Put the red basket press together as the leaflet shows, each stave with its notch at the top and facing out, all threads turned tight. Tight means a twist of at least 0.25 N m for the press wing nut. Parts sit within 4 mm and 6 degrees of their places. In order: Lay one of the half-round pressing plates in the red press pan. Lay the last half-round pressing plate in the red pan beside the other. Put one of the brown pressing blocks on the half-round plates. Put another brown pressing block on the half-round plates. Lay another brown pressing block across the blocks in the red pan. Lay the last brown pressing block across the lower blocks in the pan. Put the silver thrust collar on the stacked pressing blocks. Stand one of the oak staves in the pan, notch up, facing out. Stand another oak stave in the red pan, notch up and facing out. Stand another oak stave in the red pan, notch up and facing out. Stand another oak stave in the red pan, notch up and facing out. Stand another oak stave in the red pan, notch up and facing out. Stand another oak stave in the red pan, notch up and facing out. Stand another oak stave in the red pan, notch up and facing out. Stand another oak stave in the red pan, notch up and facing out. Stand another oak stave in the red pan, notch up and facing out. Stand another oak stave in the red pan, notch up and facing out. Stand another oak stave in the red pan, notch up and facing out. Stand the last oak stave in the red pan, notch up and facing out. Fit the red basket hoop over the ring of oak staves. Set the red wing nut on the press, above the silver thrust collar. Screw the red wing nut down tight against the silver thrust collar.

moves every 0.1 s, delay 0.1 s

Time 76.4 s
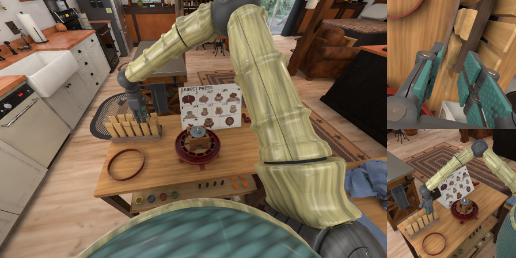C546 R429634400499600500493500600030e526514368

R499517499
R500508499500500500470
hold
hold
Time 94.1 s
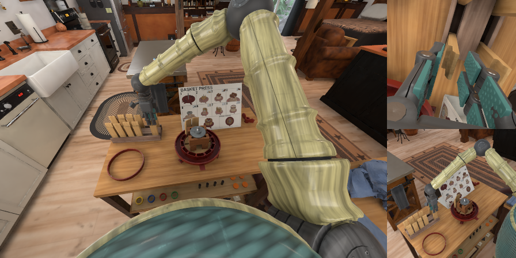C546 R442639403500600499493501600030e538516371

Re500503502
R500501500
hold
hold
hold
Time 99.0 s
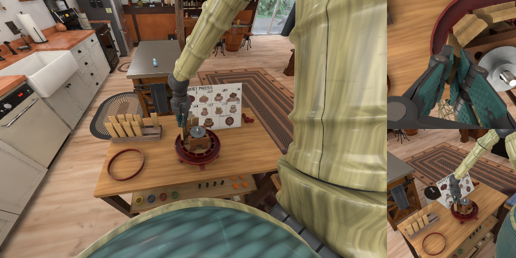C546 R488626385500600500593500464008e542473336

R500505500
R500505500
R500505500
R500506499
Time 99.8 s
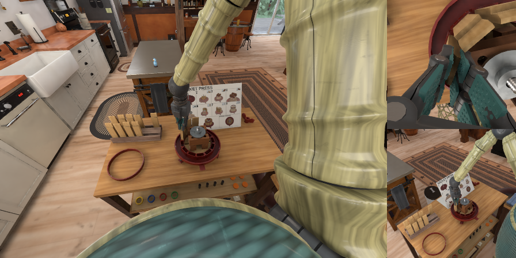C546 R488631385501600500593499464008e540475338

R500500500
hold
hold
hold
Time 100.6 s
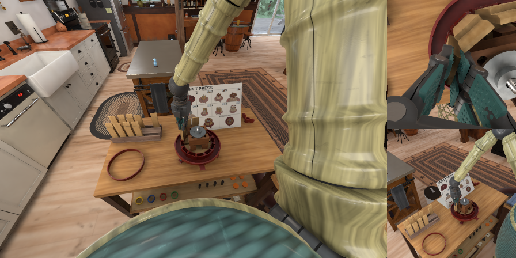C546 R488631385501600500593499464009e540475338

hold
R500499499
R500496499
R500489500
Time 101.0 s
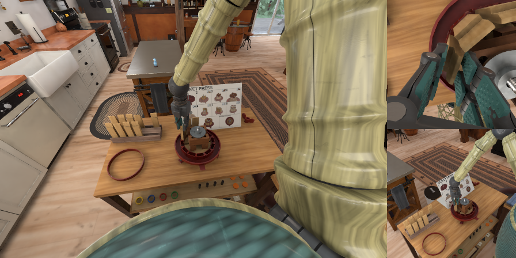C546 R488630385501600500593500464022e540475338

R496479502
R489466504500499500500
R482462507500493500508e515493493
R478473509499478500500e518504507
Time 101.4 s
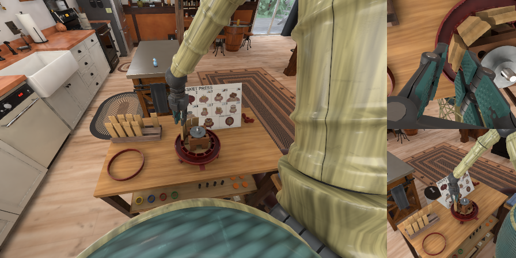C546 R482616388500600501596500472029e545471334

R475488511499465500500e516514519
R472498513500460500500e511521527
R468501514500460500500
R464504514500460500500
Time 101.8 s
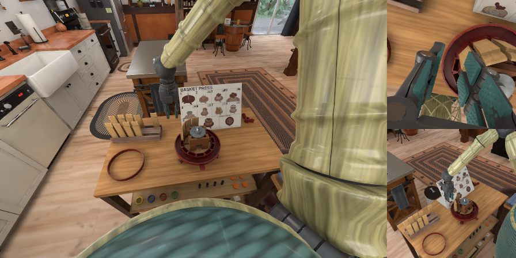C546 R469615393500600500595500530030e549479343

R462506515500460501500
R462508516500460501500e494533531
R463508516500461501500e492534530
R463507515500460501500e488534527
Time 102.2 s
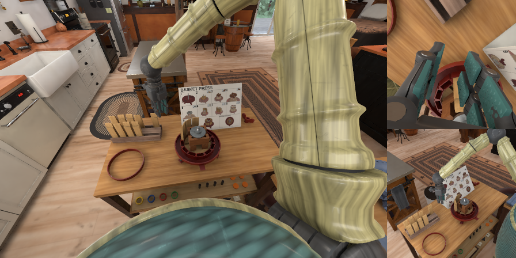C546 R455617399500600499567501575030e546493357

R462507515501460501500e486533525
R463508514501460500500e484534523
R463509515500463500500
R460510516500469501500
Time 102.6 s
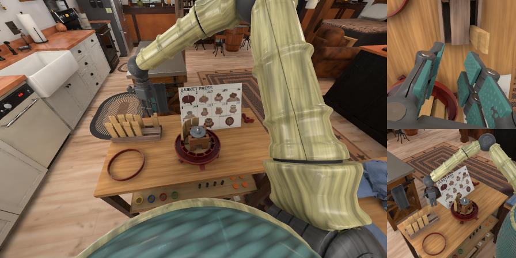C546 R437621407500600499508501600030e538508367

R456511517501477501500
R453513518501489501500
R456513517e461528506
R469510513
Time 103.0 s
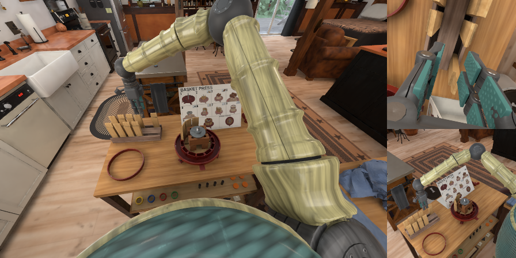C546 R420626414499600499492501600030e522521371

R483506507
R493502502501500501500
hold
R499499500
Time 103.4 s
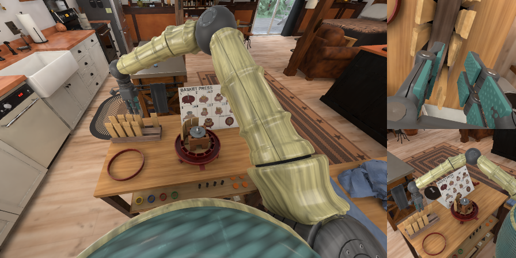C546 R415628416499600499492501600030e517524372

hold
R500503500
R500511500
R500519501500500499500
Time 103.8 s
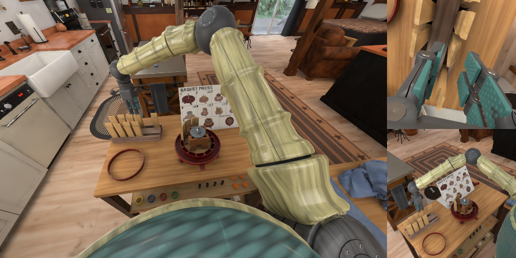C546 R415630416499600499492501600030e517525372

R500526502
R500526501
R501519500
R501509500501500500470
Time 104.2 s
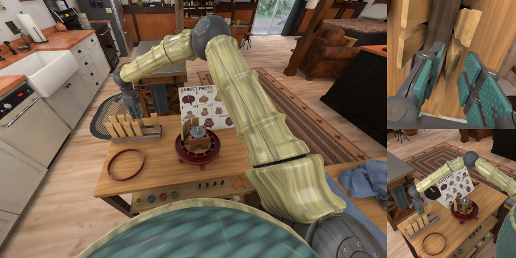C546 R415640417500600499492501600030e514530373

R500503499e502504502
Re503503502
hold
hold
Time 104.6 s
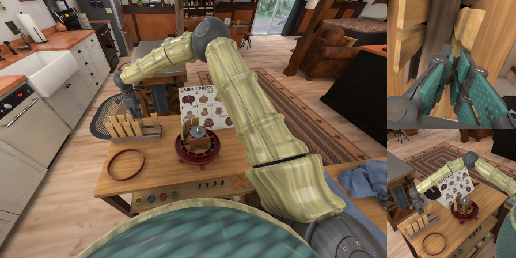C546 R415640417500600500492500600008e515531373

hold
R500497500
R500489500
R500475500
R501457499
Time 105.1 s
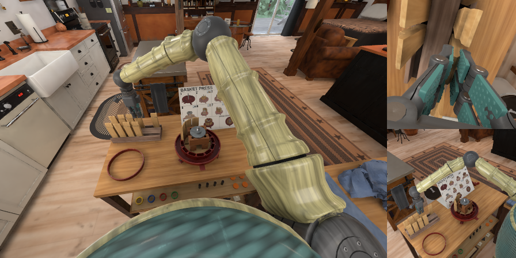C546 R415633417500600500492500600008e515528372

R506445498500501500500
R519442496500503500500e526467491
R531446495499505500500e537467492
R541450494499506500500e542466490
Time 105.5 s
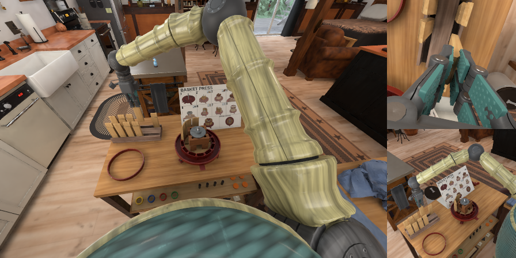C546 R423612416499600500497500600008e526513368

R547457494499507499500e546467488
R553466494499507499500e550472488
R559478496499508499500e553478489
R564493499500508499500e555485491
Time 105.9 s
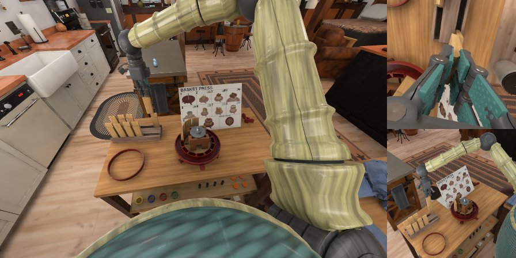C546 R445597413499600500507500600008e548501363

R565505501500508499500e553492493
R564514502499507499500e551497494
R563518503499507499500e549501494
R562519503500507499500e548503493
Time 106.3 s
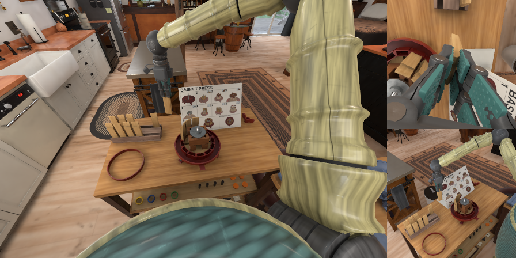C546 R473602413500600500519500598008e571499360

R563519502500507499500e547504492
R562519502500507499500e547505490
R562520501500507499500e546507489
R561520498500507499500e545507487
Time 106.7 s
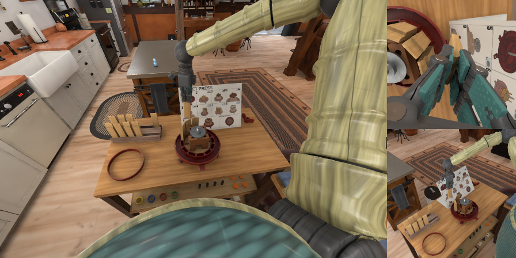C546 R500610414500600500529500596008e591501355

R555520488499507499500e542506485
R539520472500506499500e533502484
R521518464500504499500
R505510468
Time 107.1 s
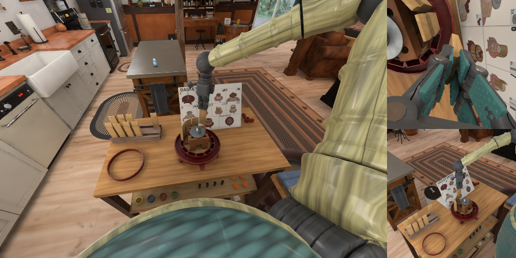C546 R517619404500600500537500593008e606503349

R496504479
R496502491
hold
hold
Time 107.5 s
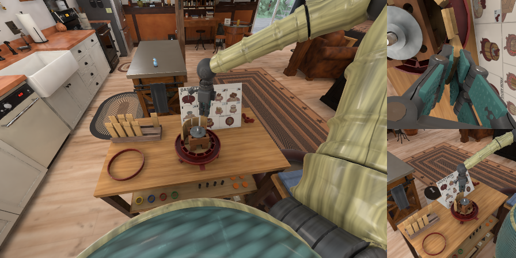C546 R517620399501600500537500593008e606501348

hold
hold
hold
R498499500
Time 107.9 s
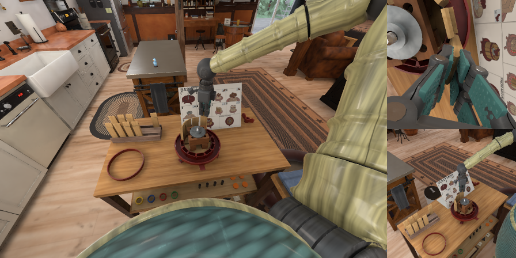C546 R517620399501600500537500593008e606501348

hold
hold
hold
R499500498
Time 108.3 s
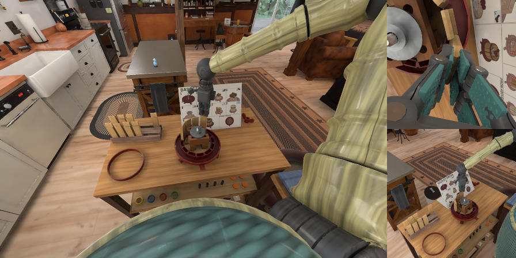C546 R516620399501600500537500593008e606501348

R498501497
R498502496
R498503495
R498503496
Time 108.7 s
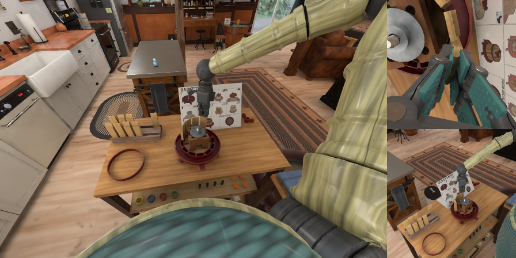C546 R516621397501600500537500593008e605501348

R498504498
R499505499500499501500
R500505500
R500505500500500500500
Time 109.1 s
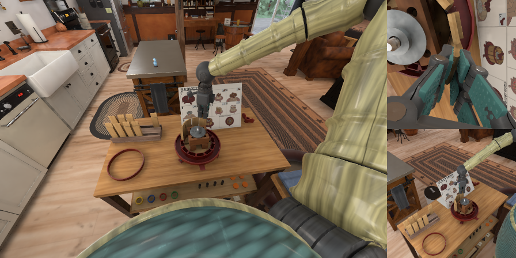C546 R516623397500600500536500593008e605501349

R499505500
R499506499
R499505499
R500505499
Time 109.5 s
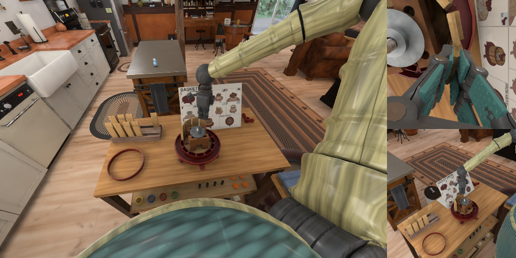C546 R515626397501600500537500593008e603502350

R499505500e502505503
R499505500e502505503
R499505500e501504503
R499506500
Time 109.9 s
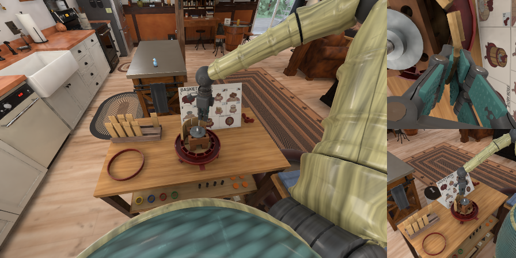C546 R515628397501600500537500593008e603503351

R499506500
R499505500
R499505499
R499505499
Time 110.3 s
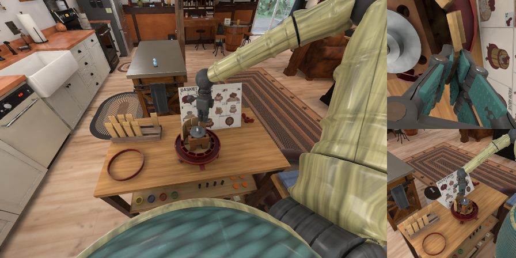C546 R515631397501600500537500593008e602504352

R499499500500500500500
hold
R500500500500500501500
hold
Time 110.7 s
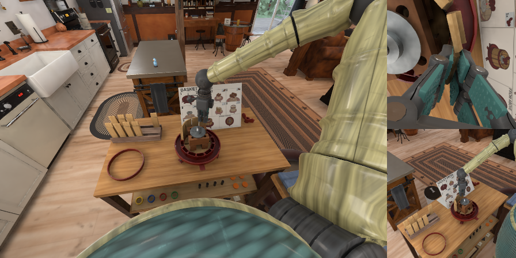C546 R516631397501600500537500593008e602504352

hold
hold
R499500500500500500514
hold
